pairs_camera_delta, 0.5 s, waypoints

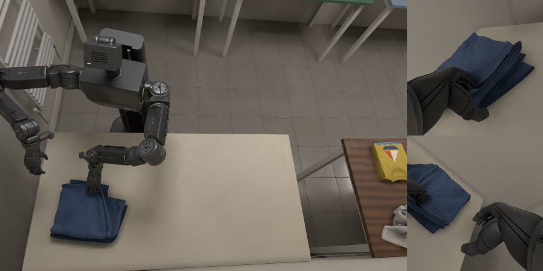R -710 132 1226, -7 41 91, -2 91 -41, 52, tips 13 7 105, 17 72 106, 4 72 105, -11 72 102, -23 74 91. L -545 237 1366, -18 40 90, 17 -89 43, 54, tips 12 -6 104, 18 -73 105, 4 -73 105, -11 -73 102, -23 -74 92. Base. Camera 1445, 12 -40 -91

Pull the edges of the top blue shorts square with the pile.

R: position x=+0 y=-1 z=-1 rotation rx=-0.1 ry=+0.1 rz=+0.5 grip=+1 thumb thumb_x=+0 thumb_y=+0 thumb_z=+0 index index_x=+0 index_y=+0 index_z=+0 middle middle_x=+0 middle_y=+0 middle_z=+0 little little_x=+0 little_y=+0 little_z=+0 | L: position x=+0 y=-5 z=+2 rotation rx=+0.2 ry=+0.0 rz=+0.0 grip=-1 thumb thumb_x=+0 thumb_y=+0 thumb_z=+0 index index_x=-1 index_y=+2 index_z=+1 middle middle_x=-1 middle_y=+2 middle_z=+0 ring ring_x=+0 ring_y=+1 ring_z=+0 little little_x=+0 little_y=+0 little_z=+0 | base forward=+0 left=+0 turn_left=+0.0
